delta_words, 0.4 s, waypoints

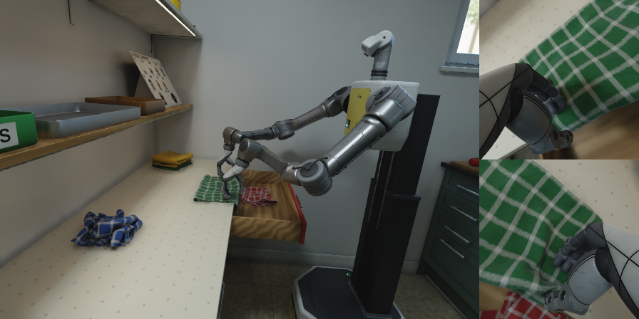R -20 484 1431, 50 87 -2, -86 50 4, 42, tips 14 22 134, 25 79 135, 6 80 135, -11 80 131. L 11 481 1154, 27 96 0, 96 -27 0, 35, tips 14 -25 134, 25 -76 136, 7 -76 135, -11 -77 131. Base. Camera 1313, 2 26 97, 100 -7 0

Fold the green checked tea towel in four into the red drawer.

R left 4 up 19 tipleft 3 open 2t500499500i500502500m500502500r500500500 L up 22 tipleft 2t500501501i500500500m500500500r500501500
